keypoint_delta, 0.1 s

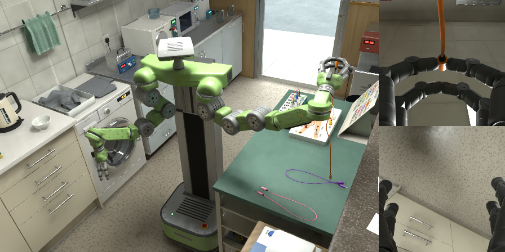R -600 1293 1464, 4 100 0, 2 0 -100, 126, tips 18 -74 147, 18 74 147, -18 74 147, -18 -74 147. L 537 620 1258, 48 -38 79, -85 0 52, 6, tips 18 11 130, 18 -11 130, -18 -5 132, -18 6 132. Base. Camera 2111, -5 57 82, 100 9 0

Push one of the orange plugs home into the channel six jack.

R500500500t500500500i500500500m500500500r500500500 L500500500505500497494500503t500496497i501507496m500510494r500490494 B500500500
